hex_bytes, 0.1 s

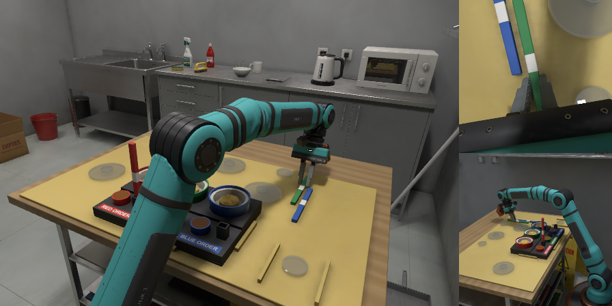R 259 499 893, -16 94 -30, -89 -1 45, 15. Camera 527, 1 41 91, 100 -2 0

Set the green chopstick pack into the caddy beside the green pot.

82A8017607FB7C87FEDEE
